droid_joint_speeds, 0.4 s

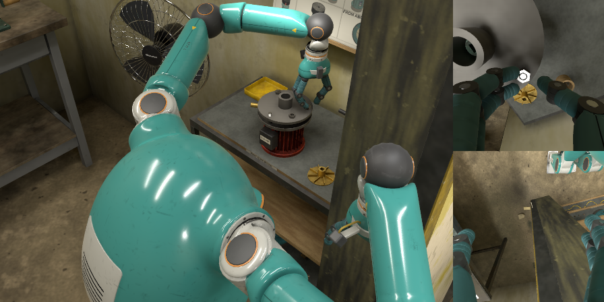R joints -45 97 115 134 -41 115 147, 182 -344 301, 0 0 -100, 0 100 0, 126, tips 0 -75 146, 12 74 147, -12 74 147. L joints 119 65 -87 90 -71 90 32, 528 203 188, -1 0 -100, 95 -30 -1, 20, tips 0 19 145, 12 -18 146, -12 -18 147. Torso joints 439. Base. Camera -272 -660 1024, 38 64 -66, 85 -53 -3

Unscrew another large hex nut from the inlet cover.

[0.00, 0.00, 0.00, 0.00, 0.00, 0.00, 0.00, 0.00, 0.000, 0.000, 0.000, 0.000, 0.000, 0.000, 0.000, 0.000, 0.000, -0.12, -0.01, 0.19, 0.02, -0.08, 0.10, -2.13, 0.84, 0.000, 0.000, 0.000, 0.000, 0.000, 0.000, 0.000, 0.000, 0.000, 0.000, 0.000, 0.000, 0.000]
